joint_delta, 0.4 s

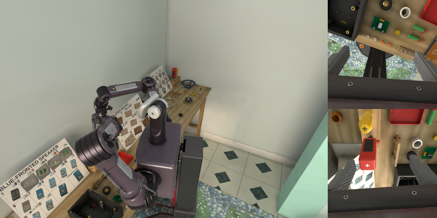R joints 133 59 -122 106 -77 30 58, 477 -258 1088, 5 25 -97, -98 19 0, 92. L joints 156 10 -114 122 -41 49 -150, 308 -20 1130, 0 0 -100, 0 -100 0, 110. Torso joints 744. Base. Camera -62 661 1964, 12 -82 -57, -99 -16 3

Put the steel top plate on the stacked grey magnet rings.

R501503500502499499500500 L501499502500500500502500 B529507505
